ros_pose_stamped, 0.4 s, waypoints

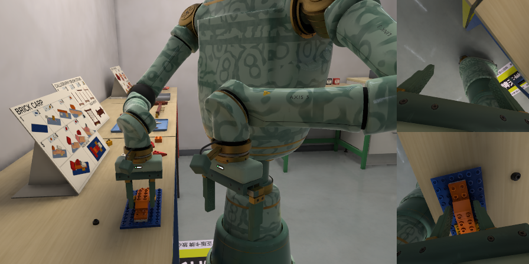R 383 -24 34, 0 -1 -100, 86 -51 1, 42. L 336 256 106, 0 0 -100, 0 -100 0, 110. Base. Camera 678 628 410, -57 -78 -26, -80 59 -2
right_pose: {position: {x: 0.3831, y: -0.0244, z: 0.0336}, orientation: {x: 0.870, y: 0.494, z: -0.004, w: 0.006}}
right_gripper: {position: 0.0417}
left_pose: {position: {x: 0.3358, y: 0.2564, z: 0.1060}, orientation: {x: 1.000, y: 0.000, z: -0.001, w: 0.000}}
left_gripper: {position: 0.1100}
base: {forward: 0.0000, left: 0.0000, turn_left: 0.000}

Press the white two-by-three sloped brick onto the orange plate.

right_pose: {position: {x: 0.3831, y: -0.0244, z: 0.0396}, orientation: {x: 0.870, y: 0.494, z: -0.001, w: 0.003}}
right_gripper: {position: 0.0418}
left_pose: {position: {x: 0.3359, y: 0.2564, z: 0.1059}, orientation: {x: 1.000, y: 0.000, z: 0.000, w: 0.000}}
base: {forward: 0.0003, left: 0.0000, turn_left: 0.000}
